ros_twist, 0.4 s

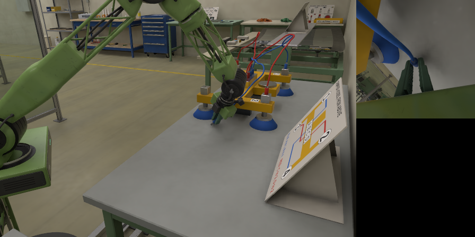R 874 -16 16, -5 49 -87, 17 -85 -49, 14. Base. Camera 308 -997 533, 34 85 -40, 92 -38 -4

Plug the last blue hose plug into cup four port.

twist: {linear: {x: 0.009, y: 0.016, z: 0.107}, angular: {x: -0.01, y: -0.12, z: -0.04}}
gripper: {position: 0.000}
cmd_vel: {linear: {x: 0.000, y: 0.000}, angular: {z: 0.000}}
